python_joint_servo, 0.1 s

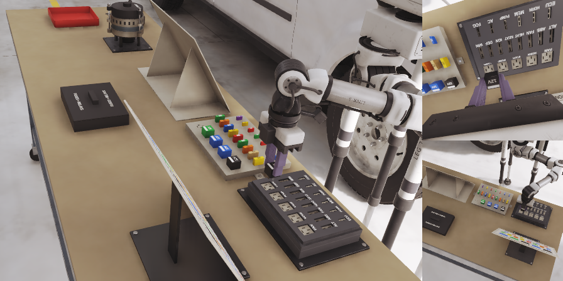R joints -77 99 78 105 77 99 150, 677 191 96, -1 -1 -100, 0 100 -1, 27. Torso joints 588. Base. Camera 1222 896 687, -40 -75 -52, -90 42 9
arm.servo_j([-1.344, 1.732, 1.359, 1.827, 1.350, 1.733, 2.626])
arm.gripper.move(0.027)
torso.move(0.588)
base.move(0.000, 0.000, 0.000)

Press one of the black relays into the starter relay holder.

arm.servo_j([-1.396, 1.716, 1.371, 1.765, 1.384, 1.740, 2.744])
arm.gripper.move(0.000)
